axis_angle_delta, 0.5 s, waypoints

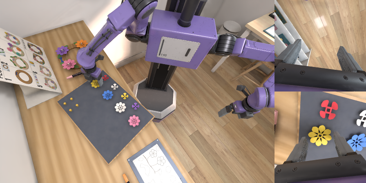R 322 -434 41, 0 0 -100, 21 98 0, 67. L 402 328 89, 0 0 -100, -11 99 1, 94. Base. Camera 721 -151 739, -48 -3 -88, -17 98 6

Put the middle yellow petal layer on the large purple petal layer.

right position: 0.0 0.0 -1.6; rotation: 0.27 0.96 0.10 0.4; gripper: 6.0
left position: -0.1 0.0 0.0; rotation: -0.06 0.93 -0.37 0.3
base: 0.0 0.0 0.0
